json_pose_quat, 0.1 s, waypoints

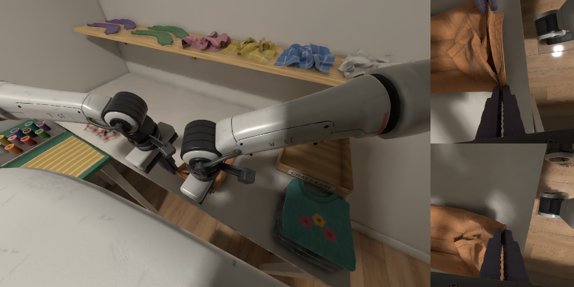R 303 124 853, 14 6 -99, -99 9 -13, 5. L 313 266 854, 13 -5 -99, -99 8 -14, 4. Base. Head 24 49. Camera 141 32 1280, 60 26 -76, 41 -91 0
{"right": {"position": [0.303, 0.124, 0.853], "rotation": [0.071, -0.674, 0.735, -0.026], "gripper": 0.005}, "left": {"position": [0.313, 0.266, 0.854], "rotation": [0.033, -0.677, 0.733, -0.062], "gripper": 0.004}, "base": [0.000, 0.000, 0.000], "head": [0.418, 0.860]}

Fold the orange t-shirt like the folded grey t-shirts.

{"right": {"position": [0.293, 0.125, 0.884], "rotation": [0.080, -0.675, 0.733, -0.033], "gripper": 0.004}, "left": {"position": [0.303, 0.266, 0.884], "rotation": [0.036, -0.676, 0.733, -0.066], "gripper": 0.000}, "head": [0.415, 0.860]}
